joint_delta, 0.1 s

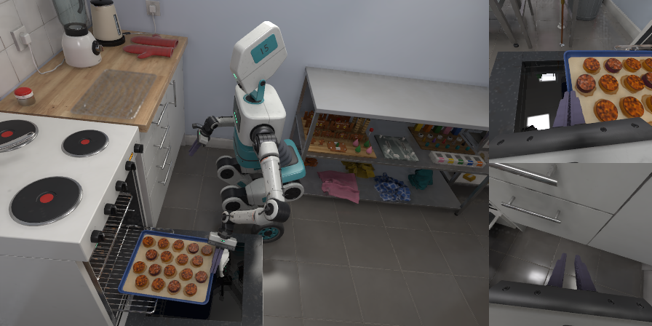R joints -14 25 -21 134 2 -86 34, 365 -210 420, 48 -1 -87, -3 -100 0, 21. L joints -3 75 -55 110 1 -69 149, 294 539 333, 32 57 -75, 94 -26 21, 3. Torso joints 15. Base. Camera 403 1250 1669, -19 -72 -67, -98 17 10

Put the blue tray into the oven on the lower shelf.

R501498498500498499501500 L482515497507495500525498 B500500488
